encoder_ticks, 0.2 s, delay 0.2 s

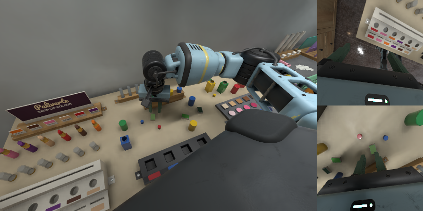R joints 109 45 -82 112 -97 92 -79, 478 -198 844, 0 1 -100, 58 82 0, 27. L joints 26 102 20 135 -71 93 -132, 335 370 978, 0 0 -100, 0 -100 0, 110. Torso joints 357. Base. Head -32 50. Camera 197 -40 1253, 54 -34 -77, -53 -85 0
3289,2563,1115,3318,940,3099,1147,27,2348,3205,2272,3579,1240,3101,541,110,357,0,0,2048,1683,2617

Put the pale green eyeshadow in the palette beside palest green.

3282,2543,1109,3304,924,3089,1133,27,2349,3204,2272,3579,1240,3101,540,110,357,0,0,2048,1684,2617
